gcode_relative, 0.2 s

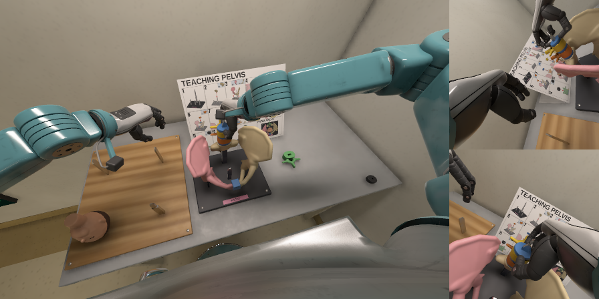R 465 -102 206, 0 27 -96, 100 -5 -2, 17, tips 18 24 106, 17 69 108, 6 44 67. L 500 100 220, 31 -11 -95, -66 69 -29, 32, tips 15 -23 125, 23 -70 126, 7 -70 125. Base. Head -15 55. Camera 143 -19 575, 55 -15 -82, -26 -97 0

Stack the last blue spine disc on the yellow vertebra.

T1 G91 G1 X0.0 Y0.0 Z0.0 A0.0 B0.0 C0.0 S16.9
T1 M100 (thumb) -1.4 -2.7 0.7
T1 M100 (index) -1.7 3.2 0.6
T1 M100 (middle) 0.0 0.0 1.1
T2 G91 G1 X0.0 Y0.0 Z0.0 A0.0 B0.0 C0.0 S31.5
